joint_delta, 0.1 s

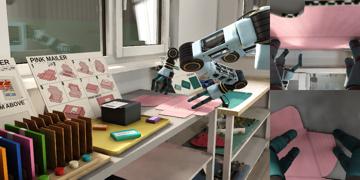R joints 61 14 -48 43 58 -71 122, 665 -144 33, 25 27 -93, -22 -92 -32, 60, tips 19 -38 131, 19 38 131, -19 42 132, -19 -38 131. L joints 69 4 -120 112 10 -103 33, 388 -28 28, 84 1 -55, -2 100 0, 112, tips 18 66 131, 19 -67 130, -19 -66 132, -19 66 131. Torso joints 642. Base. Camera -120 1267 344, 55 -81 -19, -83 -56 0

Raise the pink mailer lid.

R477527533543536509478501t500500500i500500500m500490500r500500500 L500504488494492523501500t503495502i500495498m500500500r500500500 T499 B500500500
